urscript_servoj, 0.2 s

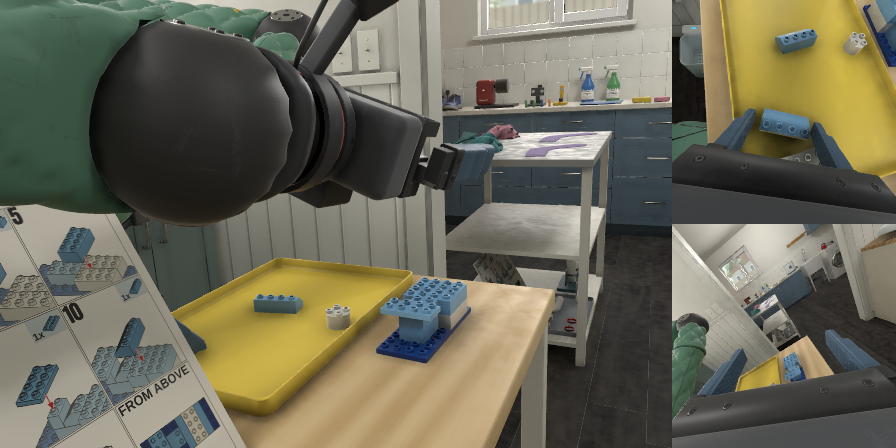R joints 83 68 -99 99 4 34 -87, 826 -321 276, 40 91 -12, 85 -41 -33, 110. L joints 82 -1 -116 111 -117 108 166, 518 -136 24, 42 48 -77, 75 -66 0, 78. Torso joints 721. Base. Camera 851 -747 314, -18 95 -24, 98 17 -7
servoj([1.4550, 1.1848, -1.7261, 1.7310, 0.0692, 0.6003, -1.5106]) # right
rq_move(0) # right
servoj([1.4314, -0.0249, -2.0293, 1.9304, -2.0473, 1.8769, 2.9054]) # left
rq_move(75) # left
set_torso([0.721])
set_base([0.000, 0.000, 0.0000])

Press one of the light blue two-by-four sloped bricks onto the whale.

servoj([1.4342, -0.0251, -2.0318, 1.9324, -2.0504, 1.8721, 2.9109]) # left
rq_move(168) # left
